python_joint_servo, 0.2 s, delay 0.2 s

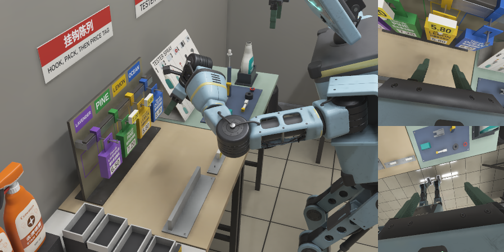R joints 3 134 56 111 -42 96 -127, 357 -243 445, 0 0 -100, 0 -100 0, 110. L joints 101 30 -64 92 54 -91 53, 640 164 231, 51 0 -86, 0 -100 0, 57. Torso joints 436. Base. Camera 127 1355 997, 29 -78 -55, -94 -34 -2
right.servo_j([0.048, 2.342, 0.978, 1.931, -0.735, 1.679, -2.217])
right.gripper.move(0.110)
left.servo_j([1.754, 0.525, -1.126, 1.603, 0.937, -1.589, 0.919])
left.gripper.move(0.057)
torso.move(0.436)
base.move(0.000, 0.000, 0.000)

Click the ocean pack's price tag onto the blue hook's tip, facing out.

right.servo_j([0.046, 2.342, 0.978, 1.932, -0.736, 1.677, -2.216])
left.servo_j([1.607, 0.591, -1.183, 1.898, 0.854, -1.623, 1.138])
